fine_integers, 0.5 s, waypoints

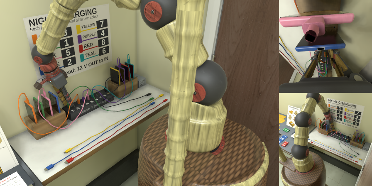R 669 79 82, 5 -29 -96, 100 0 5, 24. Base. Camera -239 533 695, 60 -62 -51, -72 -70 0
66860,7945,8200,20511,20383,-2509,2398,0,0,0

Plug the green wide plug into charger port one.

66714,7416,14535,20521,20411,-2517,2397,-16,3,0
